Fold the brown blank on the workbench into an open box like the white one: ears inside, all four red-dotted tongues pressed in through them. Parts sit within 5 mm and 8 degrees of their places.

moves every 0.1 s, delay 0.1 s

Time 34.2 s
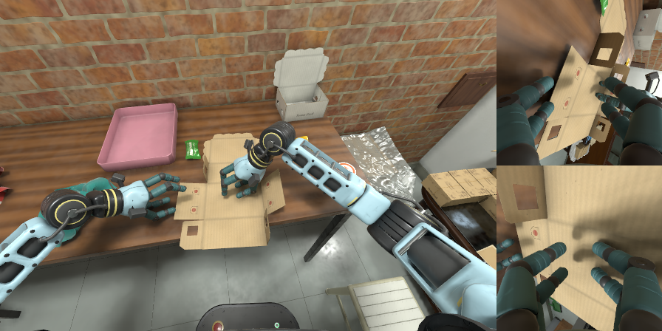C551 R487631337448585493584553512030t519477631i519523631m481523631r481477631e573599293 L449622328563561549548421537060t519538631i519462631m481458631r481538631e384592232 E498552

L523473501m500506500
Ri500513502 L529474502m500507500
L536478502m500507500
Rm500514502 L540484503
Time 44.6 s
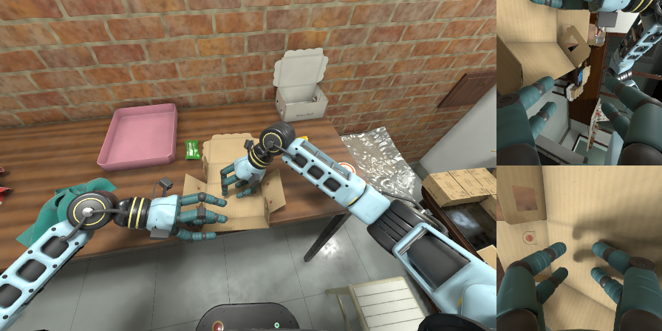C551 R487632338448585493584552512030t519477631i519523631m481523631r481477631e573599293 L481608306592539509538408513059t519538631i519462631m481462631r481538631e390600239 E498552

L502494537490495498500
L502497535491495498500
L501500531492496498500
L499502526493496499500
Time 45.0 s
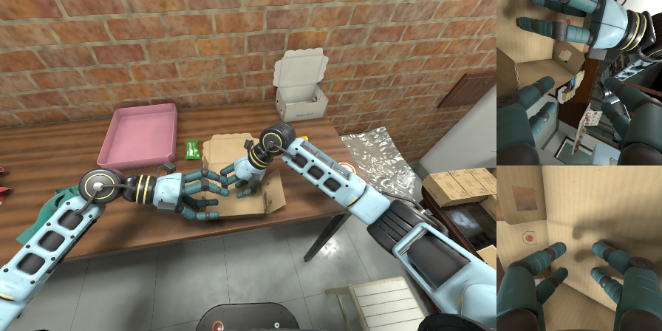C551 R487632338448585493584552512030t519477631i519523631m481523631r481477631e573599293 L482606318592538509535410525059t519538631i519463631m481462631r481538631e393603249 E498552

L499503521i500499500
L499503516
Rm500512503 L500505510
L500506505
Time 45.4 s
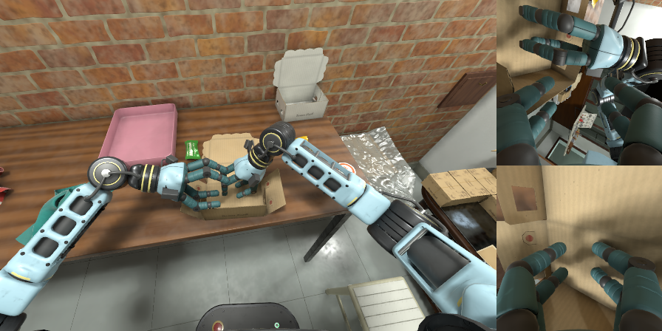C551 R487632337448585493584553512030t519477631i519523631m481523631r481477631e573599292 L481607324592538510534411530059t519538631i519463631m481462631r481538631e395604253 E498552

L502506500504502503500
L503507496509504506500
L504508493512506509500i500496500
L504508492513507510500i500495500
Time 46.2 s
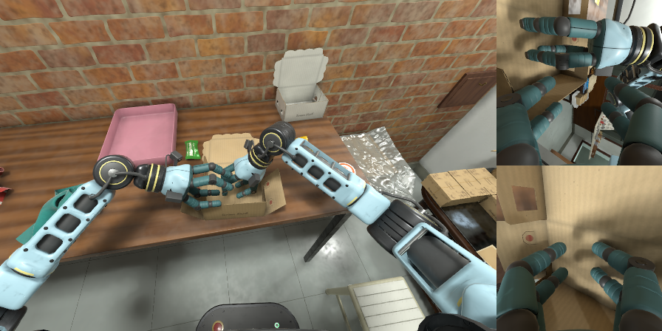C551 R487632338448585493584552512030t519477631i519523631m481523631r481477631e573599293 L483610323587548509547413513058t519538631i519464631m481470630r481538631e394602256 E498552

Lm500487501
Rm500512502 Li500494500m500485501
Ri500509502 Li500494500m500483501
Lm500482501
R500505499 Lm500480501
R500501499 Li500494499m500479501
R502493501499500501500 Lm500477501
R508481505499500502500 Lm500476500
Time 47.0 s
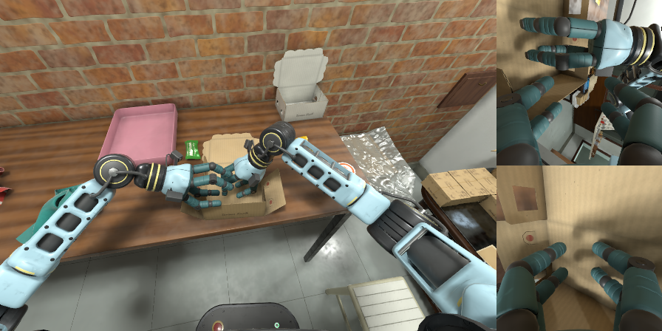C551 R487631338448585493584553512032t519477631i519525632m481525632r481477631e573599293 L483610323587548509547413513060t519538631i519462631m481469630r481538631e394602256 E498552

R518466510499500505500 Lm500475500
R528452514499501509500i500497500m500498500 Lm500473499
R532449515498502512500t500487500i500506498m500504498r500487500 L501505500m500472499
R530454517497504514500t500485500i500508498m500505498r500485500e519494498 Li500496499m500471498
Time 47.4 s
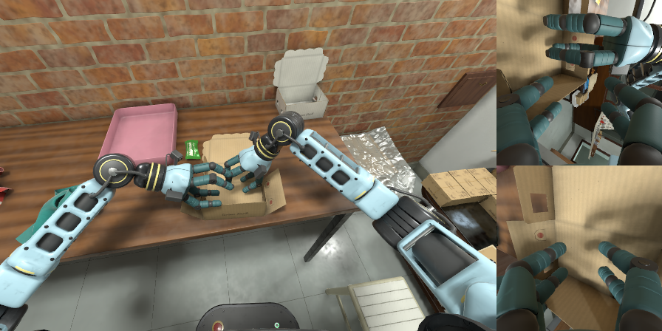C551 R493621341443582492581558511037t519477631i519530633m481532633r481477631e578595294 L483609323587548509547413513061t519538631i519461631m481469631r481538631e394602256 E498552

R523466518495507512500e512498497 Lm500470498
R516478520491511510500i500504499 Lm500468497
R510487521488515507500 Li500497500m500467497
R507491523486516506500 Lm500466497
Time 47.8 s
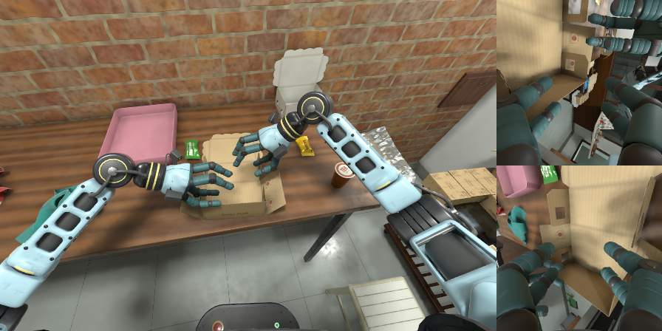C551 R500609346432573493573568500059t519462631i519538631m481538631r481463631e581594293 L482609323587548509547413513061t519538631i519460631m481468631r481538631e394602256 E498552

R505493524485517505500 Li500498500m500465496
R504495526485517505500 Lm500464496
R503496526485518504500 Li500499500m500463495
R502496527486518504500 Lm500462495
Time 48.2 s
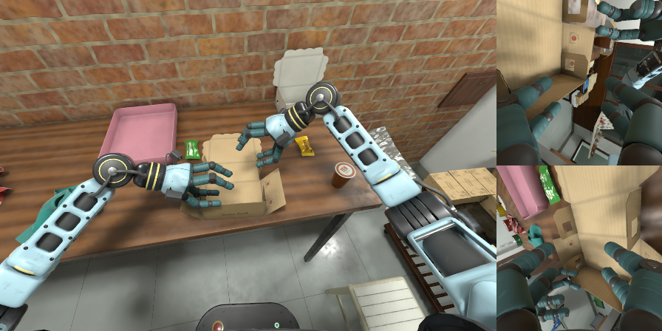C551 R501607354427568494567570476059t519462631i519538631m481538631r481462631e579593295 L483609323587548509546412514062t519538631i519460631m481468631r481538631e394602256 E498552

R502497527486518504500 Li500500501m500461494
R502497527486518504500 Lm500460494
R501498526486517505500 Li500501500m500459493
R500498525485517505500 Li500502500
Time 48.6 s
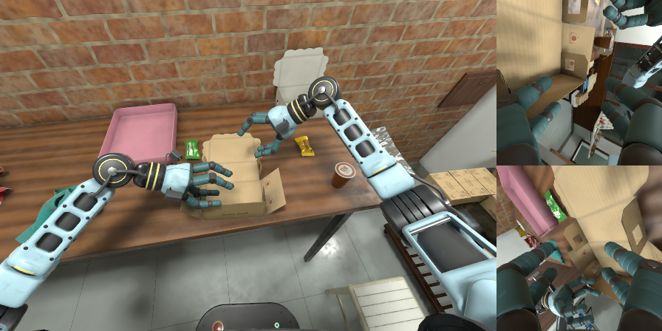C551 R502606364422563499555566449059t519462631i519538631m481538631r481462631e576591298 L483609323588548509546412514062t519538631i519460631m481467631r481538631e394602256 E498552

R500499524485517505500 Lm500458492
R500499523485518504500 Lm500458492
R501502521485518504500 Lm500457492
R500504520485516505500
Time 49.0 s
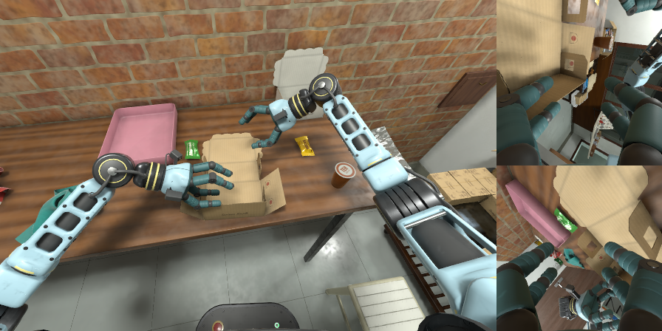C551 R502605371420560503542560432059t519462631i519538631m481538631r481462631e573589300 L483609323588547509546412514060t519538631i519461631m481467631r481538631e394602256 E498552

R500509520484515505500 Lm500456491
R500515520483514506500
R500521520483514506500
R501525519483515506500 Lm500455490
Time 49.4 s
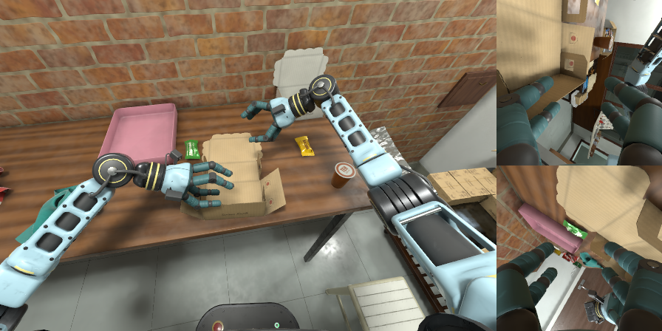C551 R502608377417555506526548416059t519462631i519538631m481538631r481462631e569587302 L483609323588547509546412514060t519538631i519461631m481467631r481538631e394602256 E498552

R500528515483515505500
R500530512482514505500 Lm500454490
R500531506485512504500 Lm500454489
R500531499489509503500
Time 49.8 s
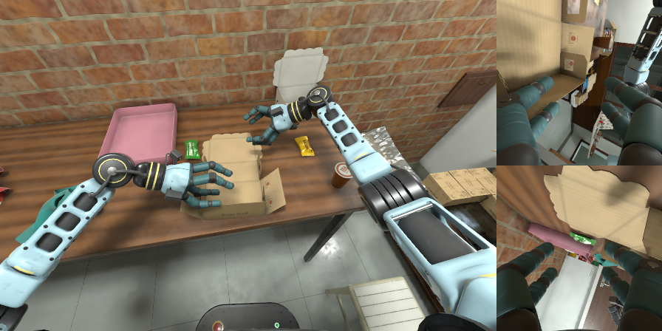C551 R502617382414551508509531405059t519462631i519538631m481538631r481462631e564587303 L483609323588547509546412514060t519538631i519461631m481466631r481538631e394602256 E498552

R501526493494506502500 Lm500453489
R501516489 Lm500453489
R501504487502499500500
R499492486508494500500
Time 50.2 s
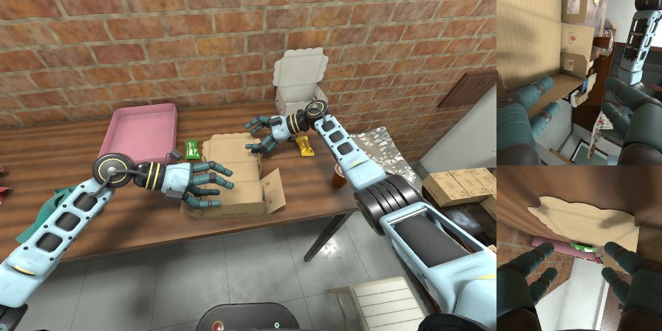C551 R502625380414550511502525403059t519462631i519538631m481538631r481462631e566591300 L483609323588547509546412514060t519538631i519461631m481466630r481538631e394602256 E498552

R498485485514490500500e509512490
R497480484518488501500
R497479482519487501500
R497479480520487501500i500502500
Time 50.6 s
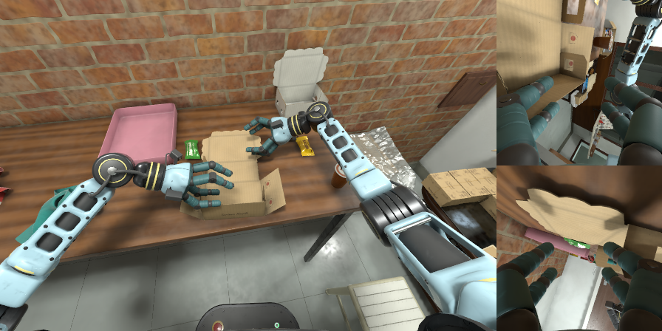C551 R502620376413548509511538408058t519462631i519536631m481538631r481462631e569595296 L483609323588547509546412514060t519538631i519461631m481466630r481538631e394602256 E498552

R497479479520486501500i500503500
R498481477520486502500
R499483476520486502500i500505500
R499484475520487502500
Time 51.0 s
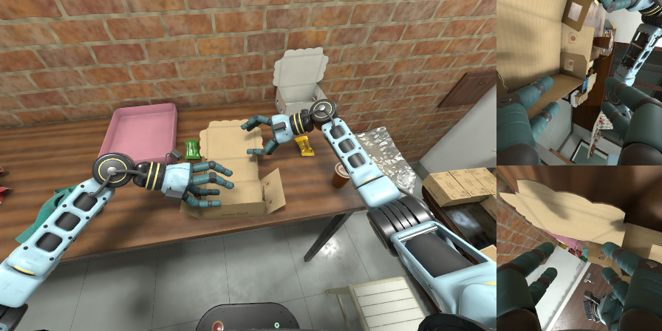C551 R501613369411546507524558422057t519462631i519535631m481538631r481462631e573598293 L483609323588547509546412514060t519538631i519461631m481466630r481538631e394602256 E498552

R500486474521487502500
R500488473521487502500i500506501
R501490472521487502500i500507501
R501491471520487503500
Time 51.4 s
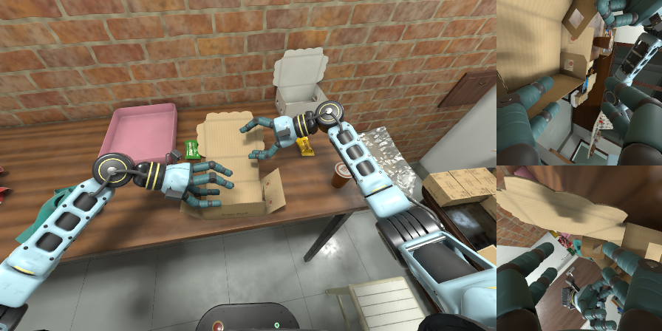C551 R501608361410543504533575442057t519462631i519536631m481538631r481462631e578601288 L483609323588547509546412514060t519538631i519461631m481466630r481538631e394602256 E498552

R502493470520488503500
R502495469520488503500i500507500e510512479
R503498469521488503500i500507499e509512478
R503500469521488503500i500508499
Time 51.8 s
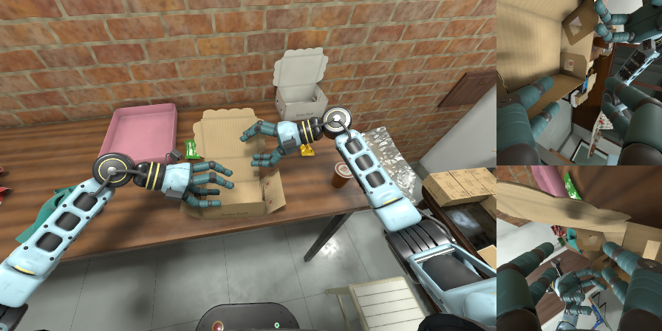C551 R502606350408539502537588469058t519462631i519537632m481538631r481462631e581605282 L483609323588547509546412514060t519538631i519461631m481466630r481538631e394602256 E498552

R503502470519490502500
R502504472515492502500
R502505474511494501500
R502506476509495501500
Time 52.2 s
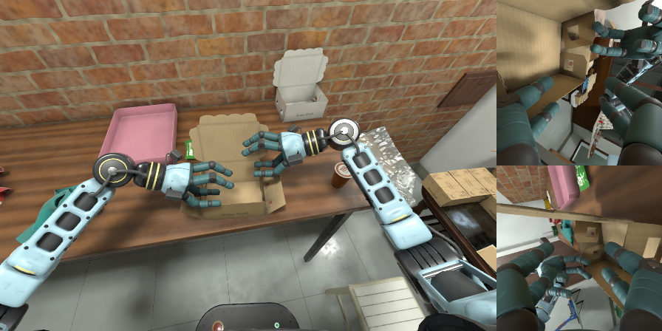C551 R502606342407538500537592488060t519462631i519538631m481538631r481462631e585608275 L483609323588547509546412514060t519538631i519461631m481466630r481538631e394602256 E498552

R501507479507496500500
R501508483505497500500
R500507488504498500500i500504500
R499507492
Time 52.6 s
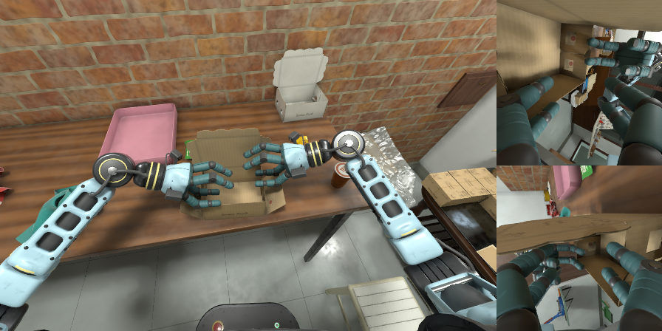C551 R503608335407538500538593498060t519462631i519539631m481538631r481462631e588609270 L483609323588547509546412514060t519538631i519461631m481466630r481538631e394602256 E498552

R497508495502499500500
R496508497
hold
Ri500508501m500505500
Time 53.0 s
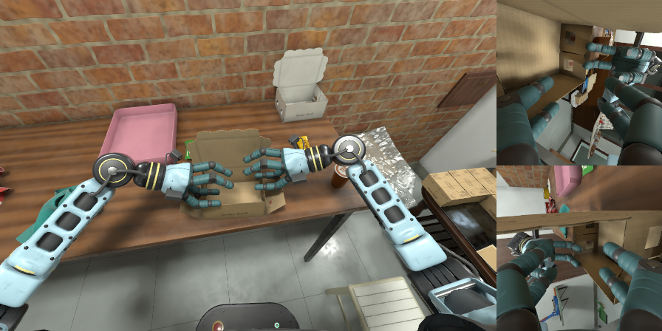C551 R503609334408538500538592502056t519462631i519535630m481533631r481462631e588609269 L482609323588547509546412514060t519538631i519461631m481465630r481538631e394602256 E498552

R497506500i500510501m500507500
Rm500508500
Ri500511501m500509500
Ri500512500m500511500
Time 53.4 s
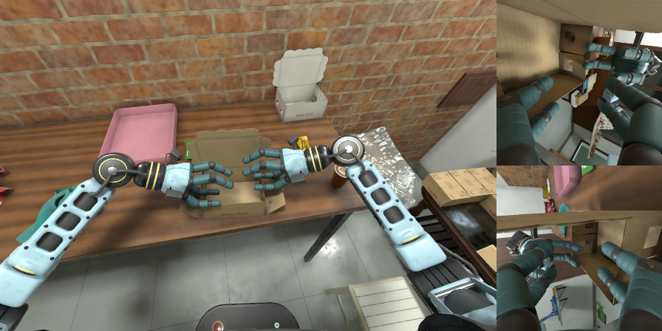C551 R502609334408538500538592502056t519462631i519534631m481533631r481462631e588609269 L482609323588547509546412514060t519538631i519461631m481466630r481538631e394602257 E498552

Ri500513500m500512500 L500507500
Ri500514500m500513500 L500503500
Ri500514500m500514500 L500499500
Ri500515500m500514500 L499492500
Rm500515500 L495488499502500500500e498499499
Ri500516499m500516500 L476488499503497499500e489494486
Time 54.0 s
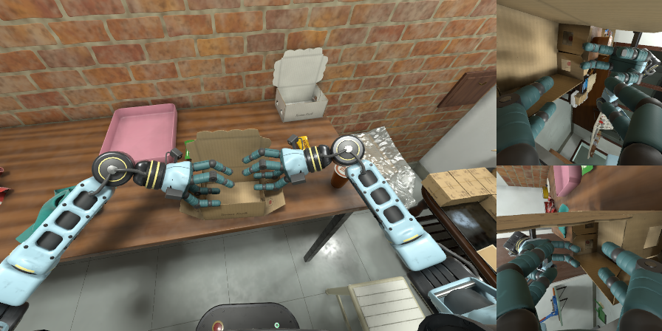C551 R502609333408538500538592502056t519462631i519535631m481533631r481462631e587609269 L483606323588547509546412513060t519538631i519461631m481456631r481538631e393602257 E498552

Ri500516499m500517500 L456491499505493499500m500468490e480488469
Ri500517499m500517499 L441495501506491499500m500475492e476484458
Ri500517499m500518499 L436500503506489499500m500482494
Ri500517499m500518499 L435509507505487499500m500489496
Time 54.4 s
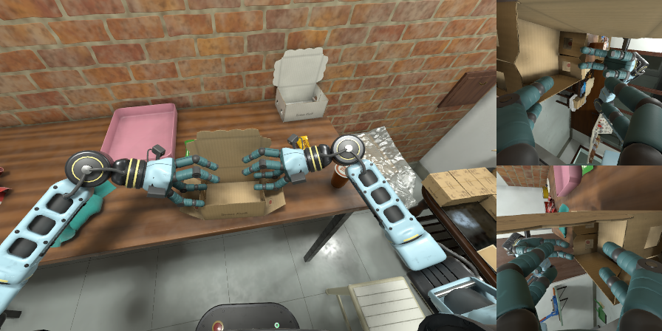C551 R503608334408538500538592502058t519462631i519536631m481535631r481462631e588609269 L470603323587546518544411513060t519538631i519461631m481434626r481538631e388598246 E498552

Rm500518499 L438518511503485500500m500523506
L451532515502486500500m500531507
Rm500518499 L469544519501489500500m500528505
Ri500517499m500518498 L490546520501496499500m500517502
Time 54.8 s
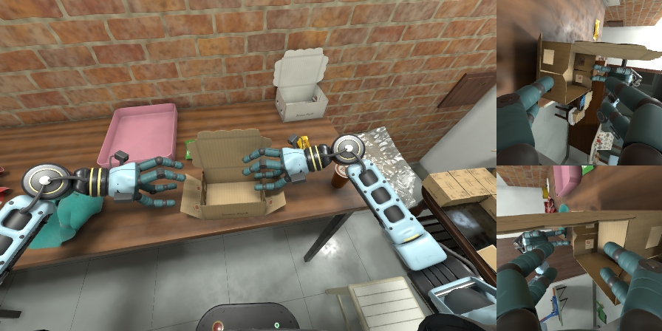C551 R503608334408539500539592502059t519462631i519537631m481536631r481462631e588609270 L452609327584544532541410516060t519538631i519461631m481450630r481538631e387597237 E498552

Rm500519498 L507540518500504499500
L523526514500512500500
L533514510500518500500
Rm500519498 L534505506500520501500
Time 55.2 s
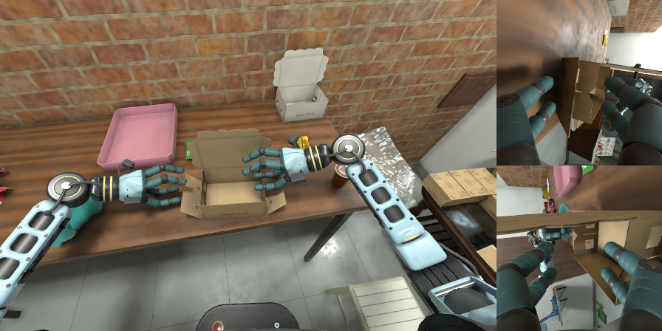C551 R503608333408539500539592502059t519462631i519538631m481537631r481462631e588609270 L454621333586542528540409514060t519538631i519461631m481461631r481538631e392602245 E498552

L530500504500519501500
L524498502500518501500
Ri500516498 L521498501500517500500
Rm500520498 L516499501500517500500
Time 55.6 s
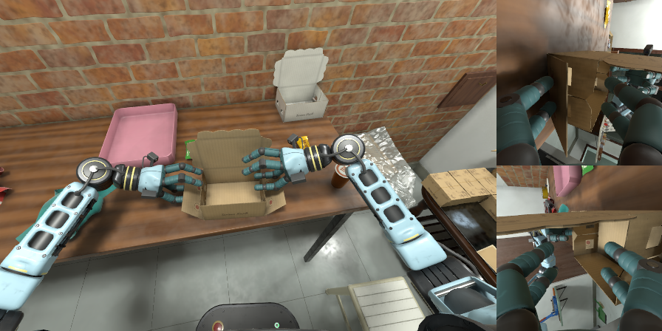C551 R503608333408539500539592502059t519462631i519538631m481537631r481462631e588609269 L464621334590543509542410505060t519538631i519461631m481461631r481538631e396603256 E498552

L512499500500516500500
L509499500500512500500
L508499500
Ri500516499 L507500500
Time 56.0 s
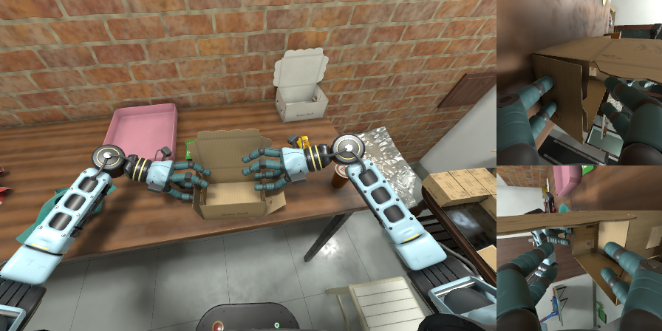C551 R503608333408539500539592501059t519462631i519538631m481537631r481462631e588609269 L467621333590542494542409498060t519538631i519461631m481461631r481538631e399603263 E498552

L506500500i500501500
Rm500521498
Li500502500
hold
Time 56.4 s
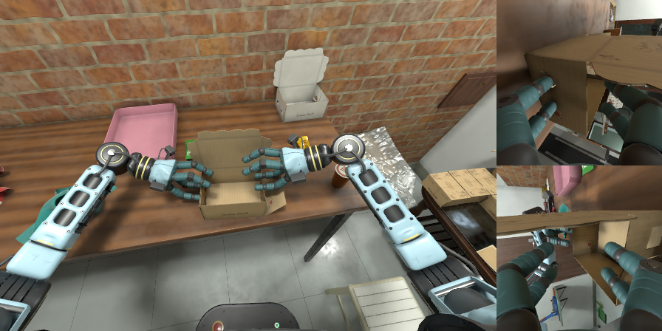C551 R503608333408539500539592501060t519462631i519538631m481537631r481462631e589609270 L469621333590543494543410497061t519538631i519460631m481461631r481538631e399603264 E498552

L503501500i500503500
Li500504500
hold
L502501500500498499500i500504500
Rm500521498 L500501500500493499500i500505500
L497501499500488499500
L494500496500485500500e492504472
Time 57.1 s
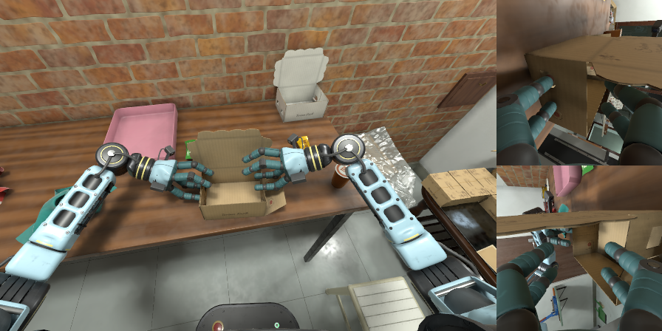C551 R503608333408539500539592501060t519462631i519538631m481537631r481462631e588609269 L469621333590543497543410499060t519538631i519462631m481461631r481538631e398604261 E498552

Rm500522498 L493500492500484500500i500502500e490502467
Ri500515500m500522497 L495500486500484500500i500498500
L498500485500486500500
L502500486500490499500
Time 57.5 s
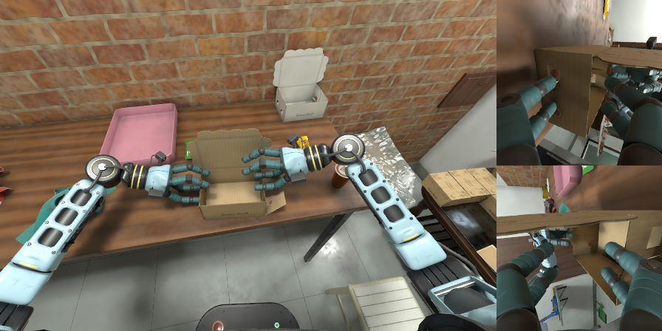C551 R503608333408539500539592501060t519462631i519539631m481538631r481462631e588609270 L466621331589543513543410507058t519538631i519464631m481461631r481538631e395604250 E498552

L506500490500494499500
L509500495
L509500498500499500500
Ri500514499 L507500500
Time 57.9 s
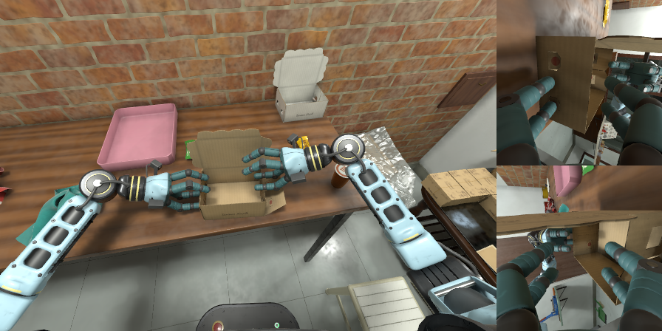C551 R503608334408539500539592502060t519462631i519539632m481538631r481462631e588609270 L468621328588542520541409510059t519538631i519463631m481461631r481538631e394604246 E498552

L505500500
Lm500501500
L504501501
Ri500513498 Lm500502500
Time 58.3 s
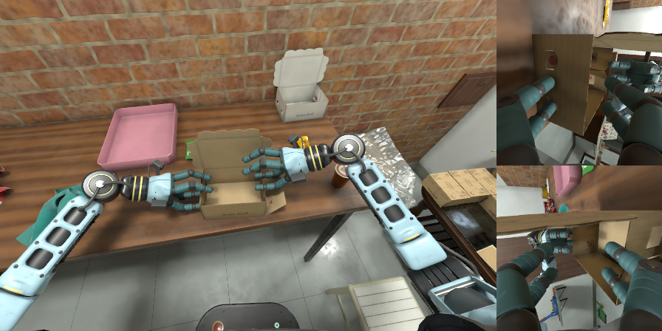C551 R503608334408539500539592501060t519462631i519539632m481538631r481462631e589609270 L469621328588543520542410509059t519538631i519463631m481460631r481538631e394604246 E498552

hold
Lm500503500
hold
Rm500522498
